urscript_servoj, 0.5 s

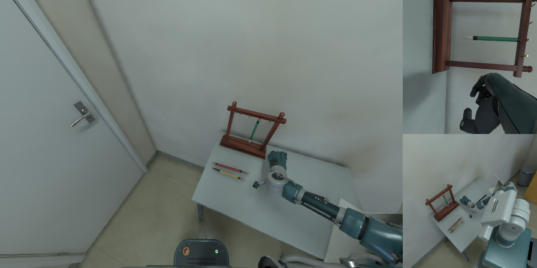R joints 10 65 -50 110 -28 -68 50, 479 -411 129, 28 -78 -56, 96 20 19, 14, tips 17 26 107, 17 67 108, 7 43 74, -10 40 66, -21 39 59. Torso joints 827. Base. Camera 130 -5 745, 66 1 -75, 1 -100 0
servoj([0.1716, 1.1358, -0.8802, 1.9153, -0.4831, -1.1898, 0.8759])
rq_move(218)
set_thumb([0.017, 0.026, 0.107])
set_index([0.017, 0.067, 0.108])
set_middle([0.007, 0.043, 0.074])
set_ring([-0.010, 0.040, 0.066])
set_little([-0.021, 0.039, 0.059])
set_torso([0.827])
set_base([0.000, 0.000, 0.0000])

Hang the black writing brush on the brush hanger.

servoj([0.0441, 1.2783, -0.7742, 1.8635, -0.1916, -1.1150, 1.1493])
set_middle([0.007, 0.044, 0.074])
set_ring([-0.010, 0.041, 0.066])
set_base([0.000, 0.000, -0.0004])
